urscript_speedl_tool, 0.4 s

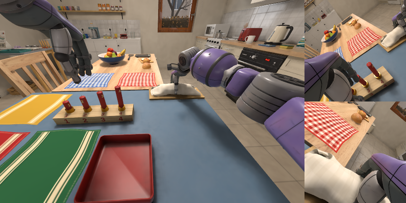R 131 294 565, 0 100 1, -8 -1 100, 79, tips 17 -3 125, 21 95 127, 4 87 126, -13 85 121. L -175 92 251, 0 100 0, 6 0 -100, 30, tips 15 -24 124, 21 -69 125, 4 -70 125, -13 -70 122. Base. Camera 335, 0 57 82, 100 0 0

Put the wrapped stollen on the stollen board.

speedl(in_tool([-0.002, 0.000, -0.002, 0.00, 0.00, 0.00]), a=5) # right
rq_move(16) # right
set_thumb([-0.002, -0.050, -0.007]) # right
set_index([0.000, 0.022, -0.005]) # right
set_middle([-0.001, 0.068, 0.003]) # right
set_ring([0.000, 0.045, 0.003]) # right
speedl(in_tool([0.000, 0.000, 0.000, 0.00, 0.00, 0.00]), a=5) # left
rq_move(173) # left
set_thumb([0.000, 0.000, 0.000]) # left
set_index([0.000, 0.000, 0.000]) # left
set_middle([0.000, 0.000, 0.000]) # left
set_ring([0.000, 0.000, 0.000]) # left
set_base([0.000, 0.000, 0.000])
